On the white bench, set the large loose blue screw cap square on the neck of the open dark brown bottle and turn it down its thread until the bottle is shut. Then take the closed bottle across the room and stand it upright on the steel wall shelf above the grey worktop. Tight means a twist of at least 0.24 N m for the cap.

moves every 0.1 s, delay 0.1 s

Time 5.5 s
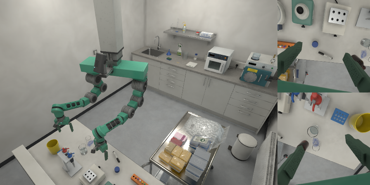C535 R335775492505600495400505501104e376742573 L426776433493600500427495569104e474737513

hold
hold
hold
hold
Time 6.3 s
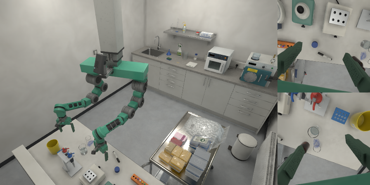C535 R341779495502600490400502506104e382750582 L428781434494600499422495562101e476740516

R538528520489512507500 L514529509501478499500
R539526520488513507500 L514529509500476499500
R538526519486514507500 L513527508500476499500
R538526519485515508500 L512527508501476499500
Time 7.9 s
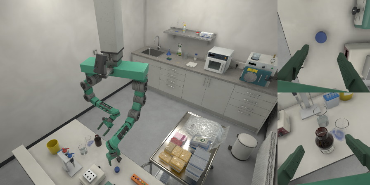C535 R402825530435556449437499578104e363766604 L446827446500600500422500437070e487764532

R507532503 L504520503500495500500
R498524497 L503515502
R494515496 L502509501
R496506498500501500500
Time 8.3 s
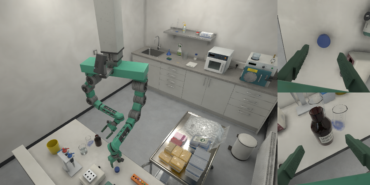C535 R404836530433554450440500580104e367769602 L448835448500600500426500432070e488765533

hold
hold
hold
hold
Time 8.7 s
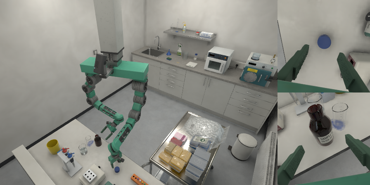C535 R403837530432554450441500581104e368769602 L448836448500600500426500432070e488765533

R496505496500500501486 L500507500
R490511492499500502500 L499515500
R484516488497499504500 L499522500
R481519485496499505500 L499526500
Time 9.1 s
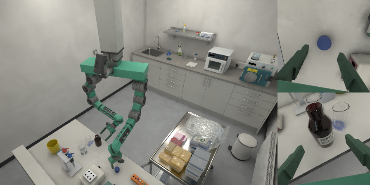C535 R400841527431551449441499581104e369770602 L448841448500600500426500432070e488766533

R479518484496499505500 L499528500
R478514483496500505500 L500528500500501500500
R479511485497500503500 L500524500
R483507487 L500519500
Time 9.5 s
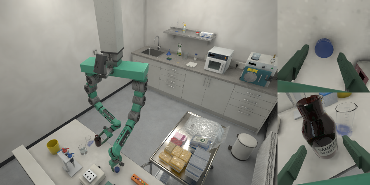C535 R390848520427543447441500580090e372772603 L448853448500600500426501433070e487766531

R487504491 L500514500
R490503494500500501500 L500510500
R495502496 L500506500
hold
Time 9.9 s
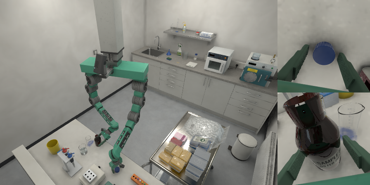C535 R386850517427543447441499581090e373772604 L448858448500600500426500433070e486766529

hold
hold
R500499500500499500460 L500500500500500500460
R500499500500499500460 L500500500500500500460
R500500500500500500460 L500500500500500500460
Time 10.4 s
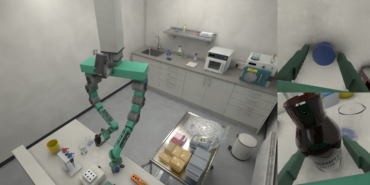C535 R386849517427543446440500580090e372772605 L448858448500600500426500433070e486766529

hold
hold
R500500500500500500460 L500500500500500500460
R500500500500500500460 L500500500500500500460
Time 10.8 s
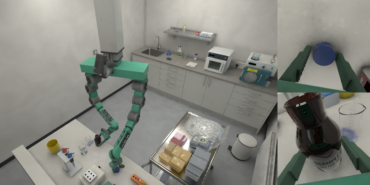C535 R386849517427543446440500580074e373772605 L448858448500600500426500433051e486766529

R500500500500500500460 L500500500500500500460
R500500500500500500490 L500500500500500500490
R500500500500500500490 L500500500500500500490
R500500500500500500490 L500498500500500500490
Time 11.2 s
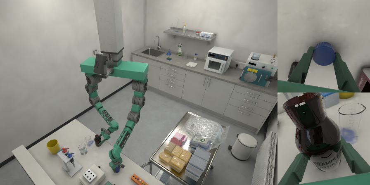C535 R386849517427543446440500580069e373772605 L448858448500600500426500433045e486766529

L499487501
L498475502500499500500
L497463503500497500500
L496455505500494500500
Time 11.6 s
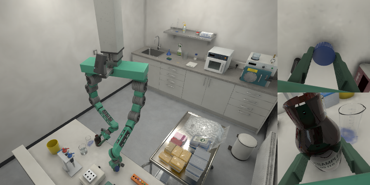C535 R386849517427543446440500580069e373772605 L448850448500600500426500432045e487767533

L494449506501489500500
L491449510501484500500
L485453516501480500500
L479460524501478500500
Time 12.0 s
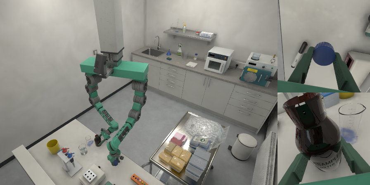C535 R386849517427543446440500580069e373772605 L444829452500600499440499420045e488765537

L472470530501477500500
L468480535501476500500
L465490538501474499500
L464497540501474500500
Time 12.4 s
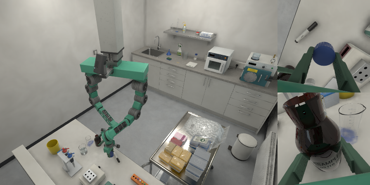C535 R386849516427543446440500580069e373772605 L432817465500600500472500404045e487766542

L464499540500474500500
L464500540500473500500
L465500539500474500500
L465500539501475501500
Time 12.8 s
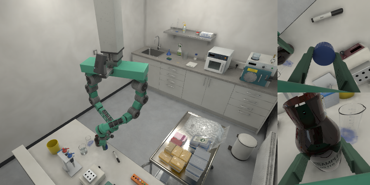C535 R386849517427543446440500580069e373772605 L416817482500600500511499401045e484767546

L464499540501476501500
L464500540501478500500
L464501539500480500500
L466502537500482501500
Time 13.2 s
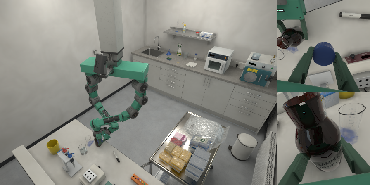C535 R386849517427543446440500580069e373772605 L401817499501600500544500410045e479768548

L471503532500486501500
L476504527501491500500
L482505520501496500500
L488506513
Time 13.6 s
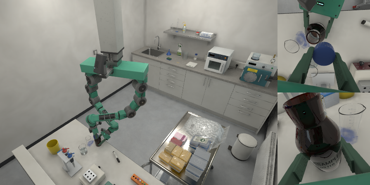C535 R386849517427543446440500580069e373772605 L389818512500600500559500419045e474767549

L494504507
hold
hold
hold
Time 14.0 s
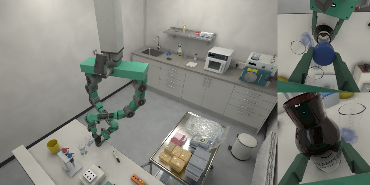C535 R386849517427543446440500580069e373772605 L386820515500600501559500420045e473767549

hold
hold
L501501502
L503501503
L504502504499500500500
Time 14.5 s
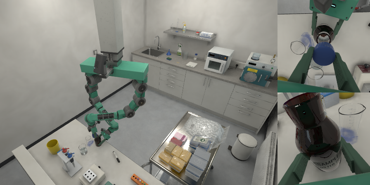C535 R386849517427543446440500580069e373772605 L387820515500600501559500420045e474768550

L503501504
L502501504
L503501504
L503502505
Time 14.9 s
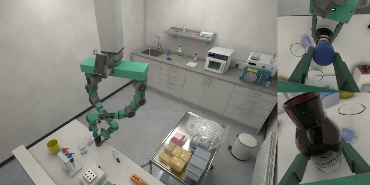C535 R386849517427543446440500580069e373772605 L388821517500600500559500420045e476768551

L503502505
L503502504
L503503503
L502504502
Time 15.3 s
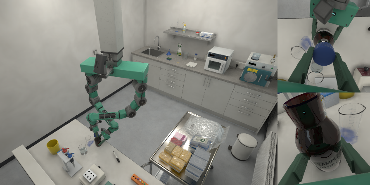C535 R386849517427543446440500580069e373772605 L389822519500600500559500420045e478769552

L501505501
L500505501
L500506500
L500506500
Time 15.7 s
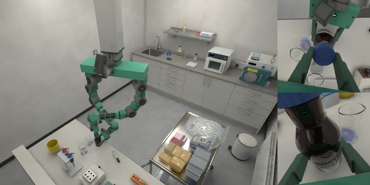C535 R386849517427543446440500580069e373772605 L390824519500600500559500420045e478769552

L500505500
L500505500
L500505500
L500505500
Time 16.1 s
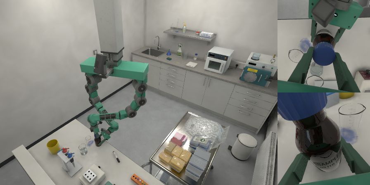C535 R386849517427543446440500580069e373772605 L390826519500600500559500420045e478770552

L500505500
L500506500
L500505500
L500500500
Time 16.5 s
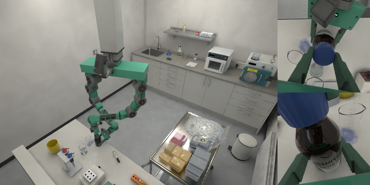C535 R386849517427543446440500580069e373772605 L390828519500600500559500420045e478770552

hold
hold
hold
hold
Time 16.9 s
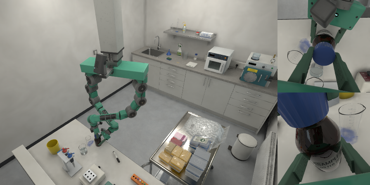C535 R386849517427543446440500580069e373772605 L390828519500600500559500420045e478770552

hold
L500500500500505500500
L500501500500521500500
L500502500500536500500
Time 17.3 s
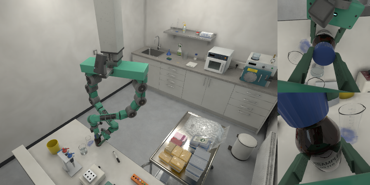C535 R386849517427543446440500580069e373772605 L390828519500600500548500412045e478770552

L500502500499544500500
L500503499499546500500
L500503499500548500500
L500502499499547500500
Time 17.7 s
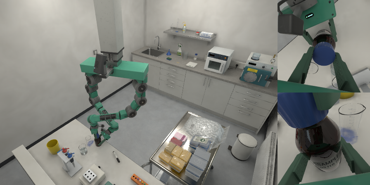C535 R386849517427543446440500580069e373772605 L390828519500600500483500402045e478769552

L500502499499547500500
L500501499499548500500
L500501498499548500500
L500501498499549501500
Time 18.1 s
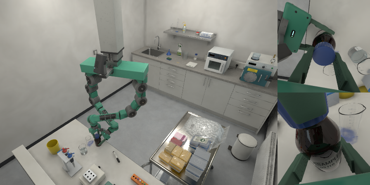C535 R386849517427543446440500580069e373772605 L390828520500600500423500436045e478768552

L500501498499548501500
L499502498499548500500
L499501498499548500500
L499501498499548501500
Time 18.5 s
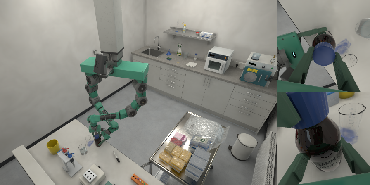C535 R386849516428543446440500580069e373772605 L390828520501600501400501502045e478767552

L499501498499548501500
L499501498499548501500
L499501498499548501500
L498501498499548501500
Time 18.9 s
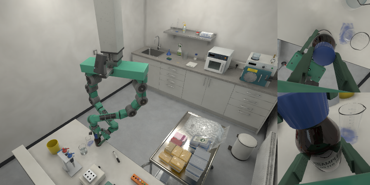C535 R386849516427543446440500580069e373772605 L390828520501600500426500567045e478766552

L498501498499548501500
L498501498499547501500
L498501499500548501500
L498501499500548501500
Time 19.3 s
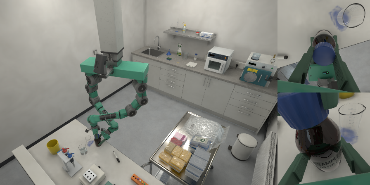C535 R386849516428543446440500580069e373772605 L390828519501600500487500599045e478765552

L498501499500548502500
L498500499500548502500
L498500500500548501500
L498500500500548501500
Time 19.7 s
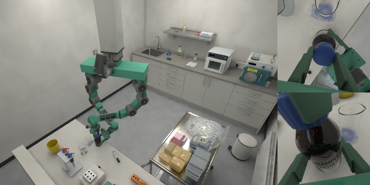C535 R386849516427543446440500580069e373772605 L390828519501600500555500584045e478764552

L498501500500548501500
L498501500500548501500
L498501500500548501500
L499501500500548501500
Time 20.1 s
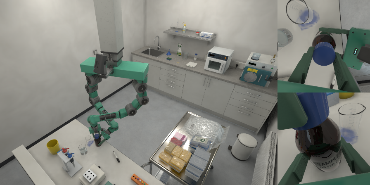C535 R386849516427543446440500580069e373772605 L390828519500600500596500527045e478763552

L499501501500544501500
L499501501500537500500
L499501501500524500500
L499501500500511500500
